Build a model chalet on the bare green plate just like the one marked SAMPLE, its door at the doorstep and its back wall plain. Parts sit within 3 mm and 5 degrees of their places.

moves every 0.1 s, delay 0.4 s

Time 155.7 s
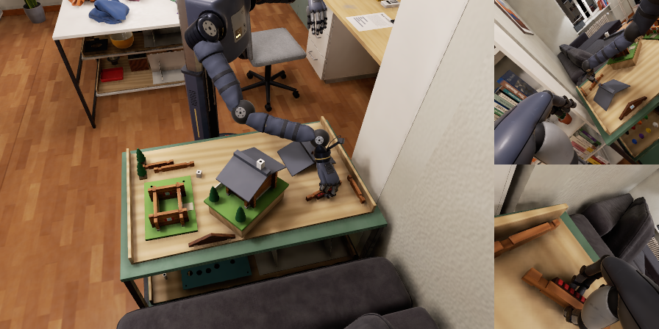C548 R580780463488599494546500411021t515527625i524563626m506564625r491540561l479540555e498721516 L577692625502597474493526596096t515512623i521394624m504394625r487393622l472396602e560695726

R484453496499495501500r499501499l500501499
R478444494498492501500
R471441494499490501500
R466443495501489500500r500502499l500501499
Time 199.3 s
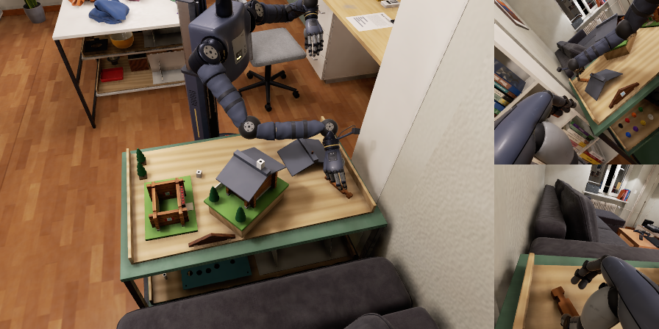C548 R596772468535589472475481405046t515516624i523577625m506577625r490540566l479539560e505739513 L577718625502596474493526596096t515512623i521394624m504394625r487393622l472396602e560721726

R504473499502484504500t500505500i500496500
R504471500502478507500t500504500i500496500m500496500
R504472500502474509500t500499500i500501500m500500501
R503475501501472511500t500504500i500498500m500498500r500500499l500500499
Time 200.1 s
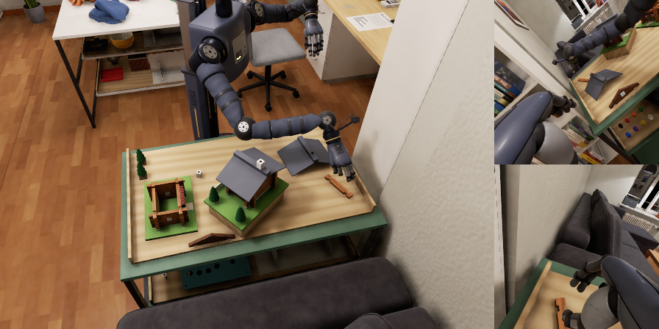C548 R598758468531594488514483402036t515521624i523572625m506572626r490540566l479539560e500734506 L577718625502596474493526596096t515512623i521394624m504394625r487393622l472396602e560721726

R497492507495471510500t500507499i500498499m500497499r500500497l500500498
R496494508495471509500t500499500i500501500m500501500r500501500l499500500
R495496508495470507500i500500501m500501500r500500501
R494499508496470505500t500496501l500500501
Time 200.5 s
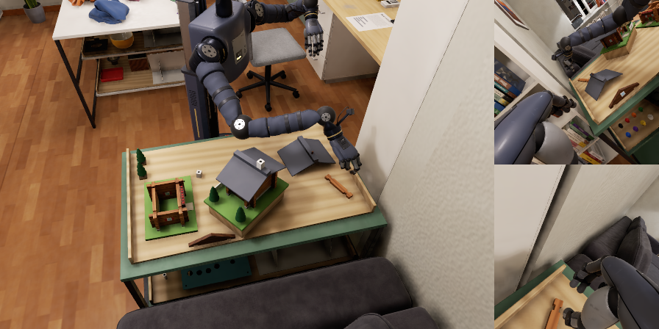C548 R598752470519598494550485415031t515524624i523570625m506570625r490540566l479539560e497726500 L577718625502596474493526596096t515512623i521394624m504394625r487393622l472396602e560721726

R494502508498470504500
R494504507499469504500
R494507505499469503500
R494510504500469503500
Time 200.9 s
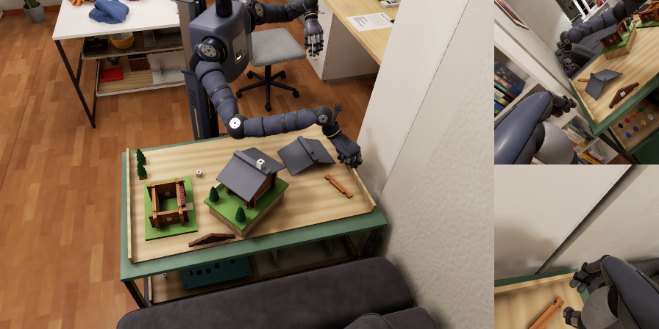C548 R596749474508599492586489451030t515525624i523570626m506570625r490540566l478539559e494723496 L577718625502596474493526596096t515512623i521394624m504394625r487393622l472396602e560721726

R494515503500469503500
R495518502499470503500
R495523501498471502500
R496527500497472502500
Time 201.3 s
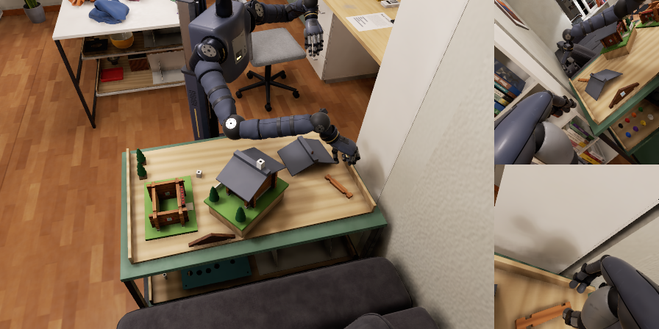C548 R594751477506600493599493489030t515524625i523569626m506570625r490540566l478539559e490721494 L577718625502596474493526596096t515512623i521394624m504394625r487393622l472396602e560721726

R496531498496476501500
R497531498497481500500
R497526499498489500500
R499518499499495500500
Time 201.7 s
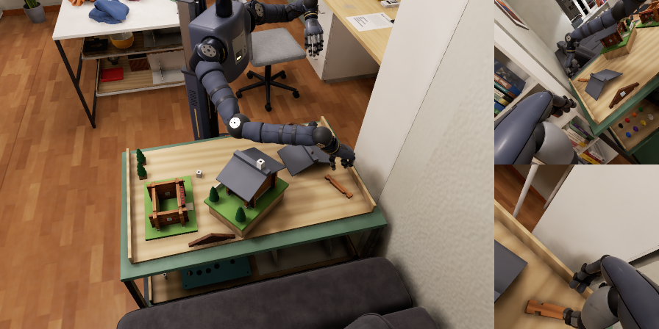C548 R591760477505600494593498538030t515524625i523569626m506570625r490540566l478539559e494722496 L577718625502597474493526596096t515512623i521394624m504394625r487393622l472396602e560721726

R499509499
hold
hold
R501501501499501500500
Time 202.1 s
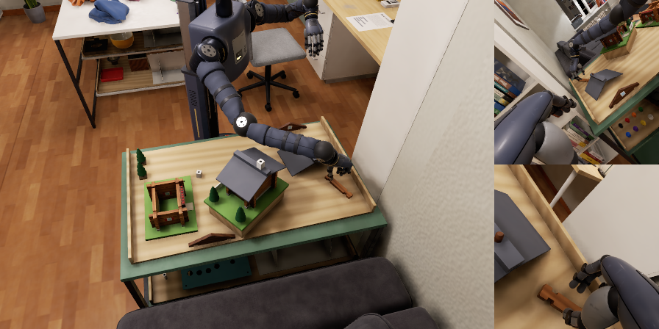C548 R590771477506600492582500558030t515524625i523569626m506570625r490540566l478539559e500723500 L577718625502597474493526596096t515512623i521394624m504394625r487393622l472396602e560721726

R501503501
R501506501
R500509501
R500512500
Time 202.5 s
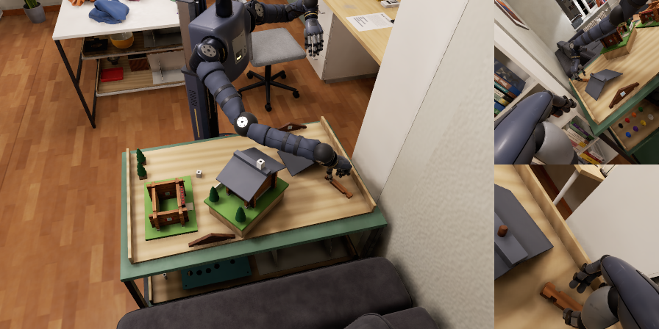C548 R590773477506599492581500559030t515524625i523569626m506570625r490540566l478539559e501724500 L577718625502597474493526596096t515512623i521394624m504394625r487393622l472396602e560721726

R500513500t500505500i500494500m500497501
R500511500t500506500i500493500m500496501
R500507500t500506500i500493499m500495500
R500503500t500505500i500493500m500494500
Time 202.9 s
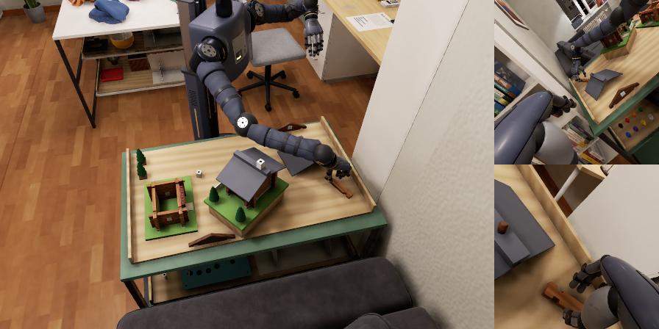C548 R591776477506599491581500558030t515524625i523569626m506570625r490540566l478539559e501725501 L577718625502597474493526596096t515512623i521394624m504394625r487393622l472396602e560721726

Rt500500499i500498500m500494500
Rt500503499i500498499m500499499
Rt501510497i499495498m500498498r500500499l501500499
R499500500t502517495i499492497m500496497r500500497l501500497
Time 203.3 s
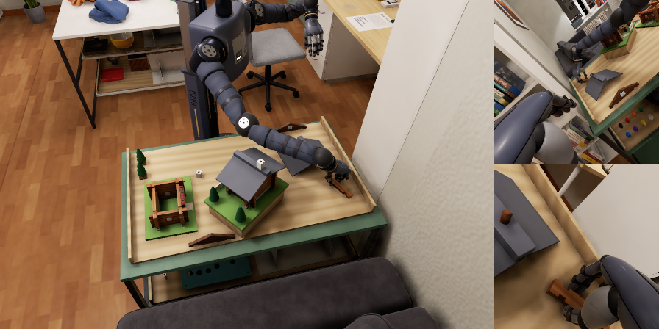C548 R591780477506599491581500558022t515528625i524564626m506566626r490540566l478539559e502726502 L577718625502597474493526596096t515512623i521394624m504394625r487393622l472396602e560721726

R499492500t502520494i499490497m500492497
R498483500499499500500r500500497
R491473502498495501500t502518495m499492497r500500497l500500498
R481467505495489503500i498490497l500500498e482489484
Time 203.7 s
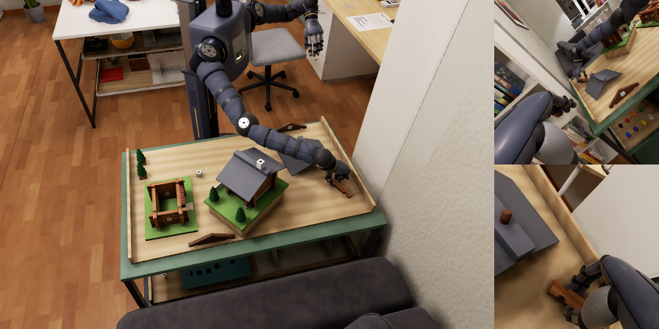C548 R591780477506599491581500558020t515529624i524563626m506564625r490540566l479539559e502726502 L577718625502596474493526596096t515512623i521394624m504394625r487393622l472396602e560721726

R470465511491482504500r500500497l501501498
R460468517486477504500r500500497l501501498
R457475520483475501500
R460481521482475498500r500501497l500500498
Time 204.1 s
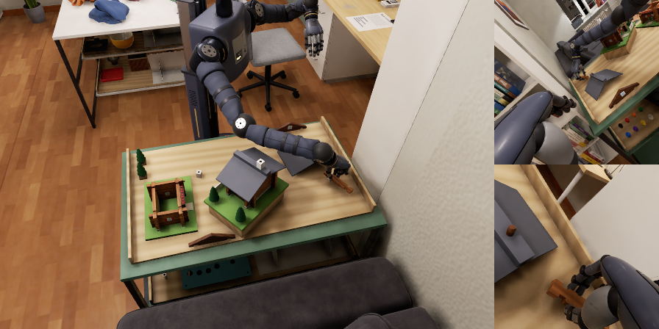C548 R588772478505599489578503563018t515530624i524563626m507564625r490540562l479539556e499725500 L577719625502597474493526596096t515512623i521394624m504394625r487393622l472396602e560721726

R465487521481475495500
R469490520481476492500
R473491520482476490500r499501499l500501499
R477492519483475489500
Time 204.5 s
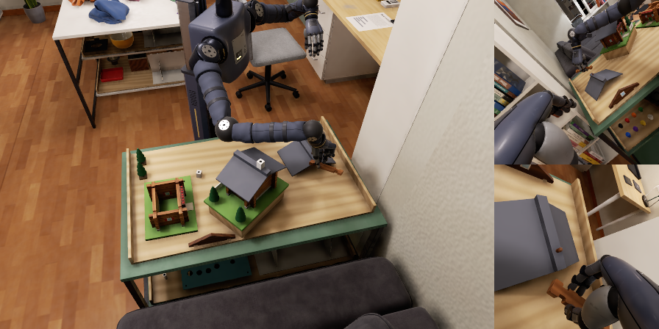C548 R574760483508596472557519580018t515530624i524563626m506564625r491540559l479540554e484722492 L577718625502596474493526596096t515512623i521394624m504394625r487393622l472396602e560721726

R482494519485475489500
R487495519486474489500t502517495r500501499l500501499
R493494521486473491500
R497494522486472494500
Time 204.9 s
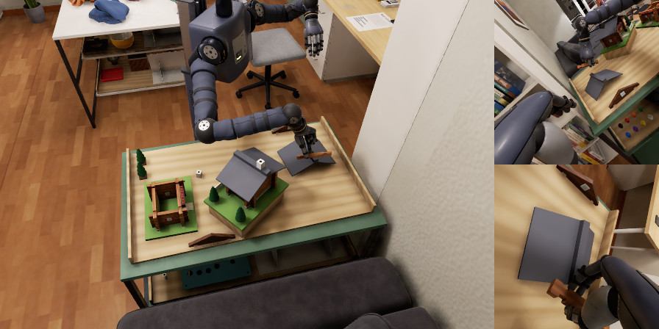C548 R560754492536580452526541587018t515530624i524563626m506564625r490541557l479541552e466720487 L577718625502597474493526596096t515512623i521394624m504394625r487393622l472396602e560721726

R503495524486472498500
R508495526486473502500
R513495529483475506500
R515496531481476507500e544505503
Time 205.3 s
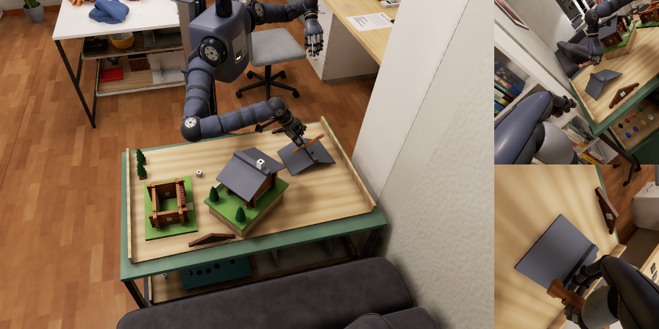C548 R557751501565562456500558581018t515530624i524563626m506564625r490542556l478542551e453716486 L576718625502596474493526596096t515512623i521394624m504394625r487393622l472396602e560721726

R517497536479477506500
R517498539479477503500
R517500542482477498500
R516503543485477494500
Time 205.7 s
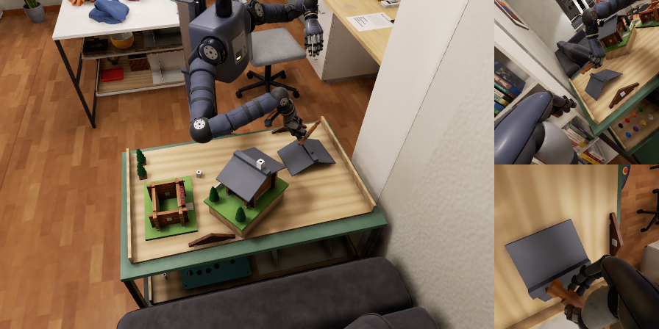C548 R561749513577557471468574559018t515530624i524563626m506564625r490542556l478542551e461718487 L576718625502597474493526596096t515512623i521394624m504394625r487393622l472396602e560721726

R514505540490480492500
R512505534495484493500
R510506525499491496500
R508506516
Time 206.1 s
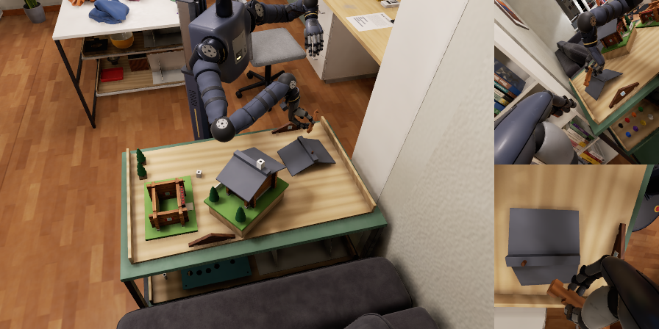C548 R569748531585551484453586521018t515530624i524563626m506564625r490542556l478542551e480720490 L577718625502597474493526596096t515512623i521394624m504394625r487393622l472396602e560721726

R504504508
R501502502500500500500
hold
R499500500
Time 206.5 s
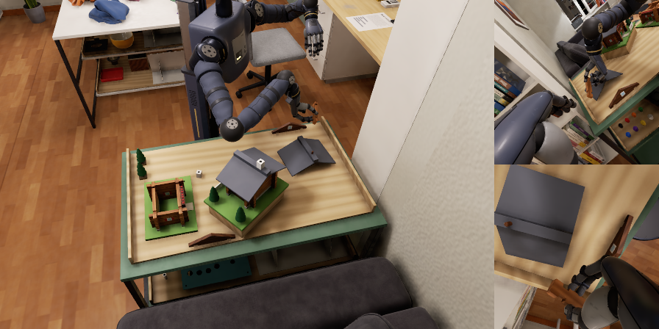C548 R574751545590543497457590506018t515530624i524563626m506564625r490542556l478542551e488724494 L577718625502597474493526596096t515512623i521394624m504394625r487393622l472396602e560721726

hold
Lr500502500
Li501500500m501500500r500520501l501508504
Li502500500r501552487l503537506
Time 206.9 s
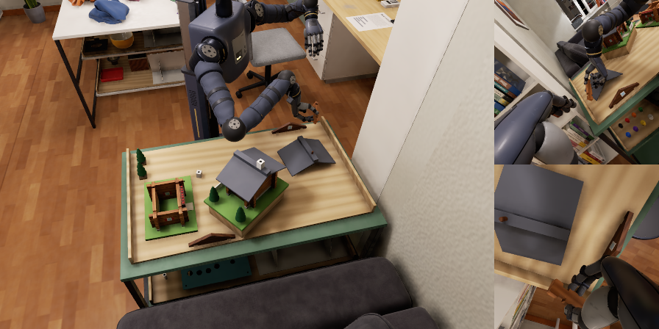C548 R575751546590543497458590506018t515530624i524563626m506564625r490542556l478542551e490725495 L577718625502597474493526596096t515512623i521394624m504394625r487393622l472396602e560721726

Li502500500m502500500r502563458l507561486
Lr502543447l506555457
Lr502515460l504527453
Ri498489496r500501500 Li501500500r501501486l501504471
Lr500500498l500499493
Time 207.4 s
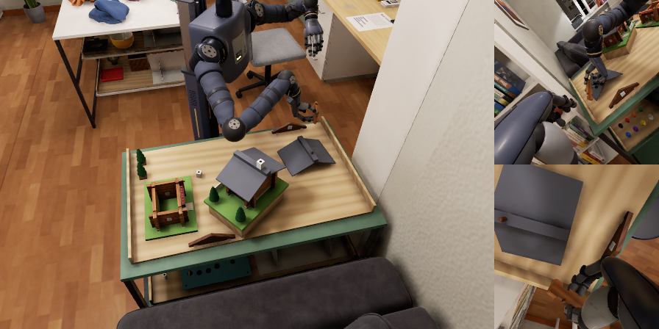C548 R575751546590543497457590506018t515530624i524563626m506564625r490542556l478542551e489725495 L577718625502597474493526596096t515512623i522395624m505394625r488431617l473420609e560721726

L500500499500499500500t500496501i500507501m500504500r500500497l501500497
L501501491502495501500t500488501i500515501m500512500l500500498
L503502480505489503500t500489501i500514501m500512500
L505505469507482506500t500487500i500511500m500512500
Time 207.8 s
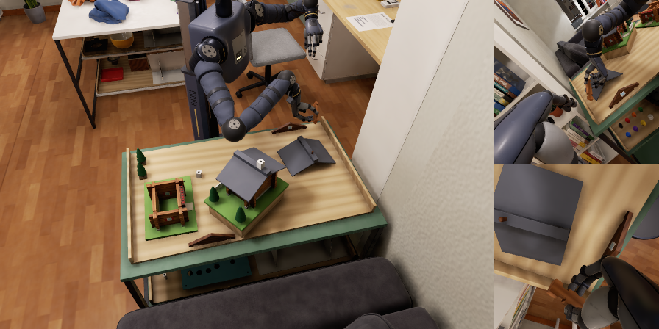C548 R575751546590543497457590506018t515530624i524563626m506564625r490542556l478542551e489725495 L577718625502596474493526596096t515512623i523394624m506394625r490460569l478461562e560721726

L506508461508476508500t500488500i500511500m500512500
L507511456508472511500t500487500i500511500m500512500
L509513453508471512500t500487500i500511500m500512500
L509516451507470513500t500489500i500512500m500512500
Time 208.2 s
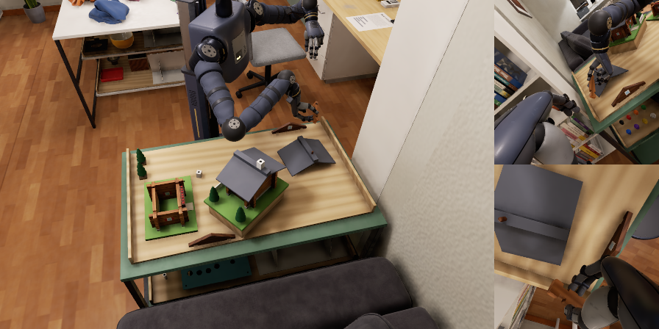C548 R575751546590543497457590506018t515530624i523563625m506563625r490543556l478542551e489725495 L577719620501598479481521596079t515501624i524409626m506405625r490460566l479461560e565721721

L509517450507470513500t500490500i500507500m500512500
L509518451507470513500t500491500i500506500m500505500e512497435
L508519452507470514500t500498500i500503500m500505500e511484447
L508519455506471515500t500497500e509475455
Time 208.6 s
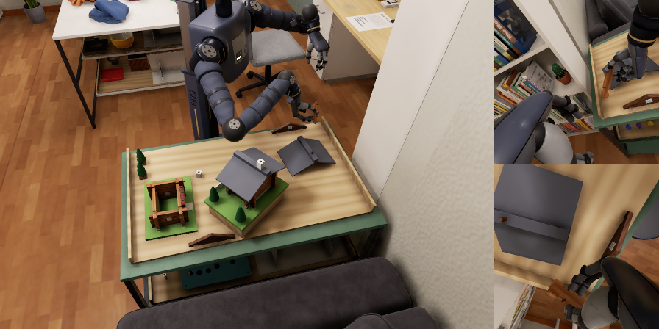C548 R575751546590543497457590506018t515530624i523563625m506563625r490543556l478542551e489725495 L580725601490599490442503582050t515486624i524422626m506420625r490460566l479461559e580723696

L508517460505472515500t500498499i500503499m500503499r500500499e505479460
L506515466503475513500t500490498i500505499m500505499r500500498l500499498e499492464
L504512472501480510500t500499500i500499500m501500500r500499500l501500500e498495474
L503509479500486507500i500498501m500499501l500500501e499493483
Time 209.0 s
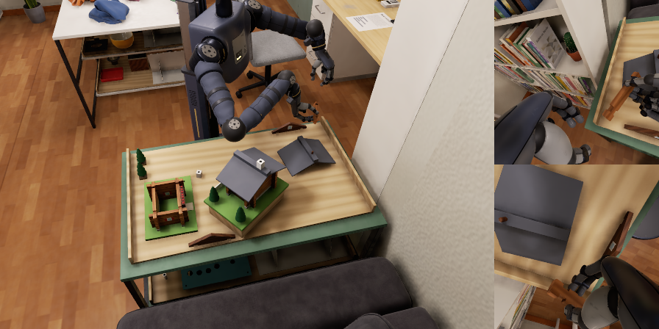C548 R575751546590543497457590506018t515530624i523563625m506563625r490543556l478542551e489725495 L583732580474596493415480548033t515478624i524430626m506429625r490460566l479461559e586720669

L503505485499492504500r500500501e499496489
L501503492499496502500m500499500e499499494
hold
hold
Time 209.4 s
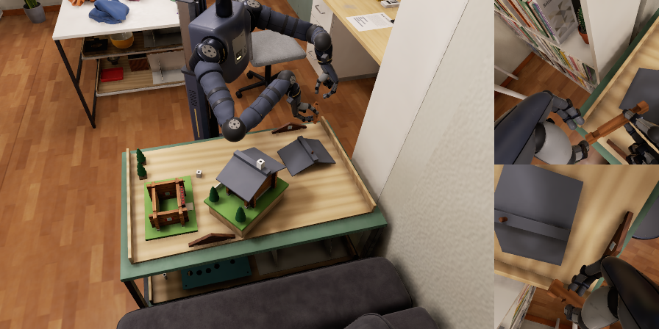C548 R575751546590543497457590506018t515530624i523563625m506563625r490543556l478542551e489725495 L585738566460591486409462517025t515473624i524432625m506432625r490460566l479461559e587714654

hold
L497506499
L494512498
L492517497
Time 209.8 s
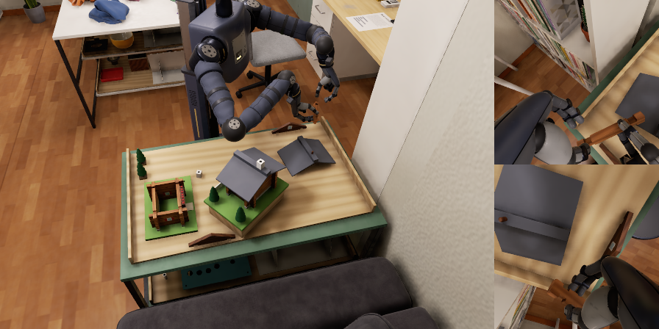C548 R575751546590543497457590506018t515530624i523563625m506563625r490543556l478542551e489725495 L585739562458589483409460512030t515475624i524430626m506431625r490460566l478461560e587713650

L492517497
L492516497
L493514497t500496500i500506499m500504500
L495510498t500495500i500507499m500505500
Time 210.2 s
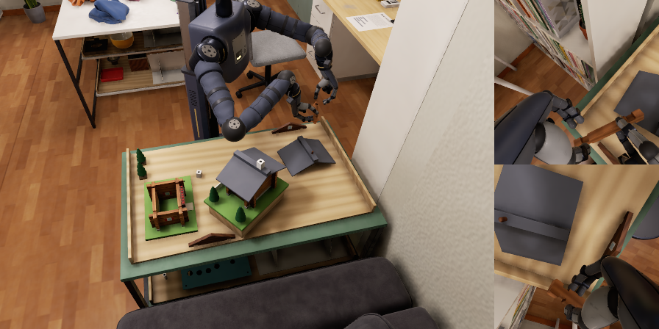C548 R575751546590543497457590506018t515530624i523563625m506563625r490543556l478542551e489725495 L584742562458589483409460512030t515475624i524430626m506430625r490460566l478461560e586715650

L497506499m500505500
Lt500496500i500505500m500505500
Lt500496500m500505500
L500500500i500504500m500505500
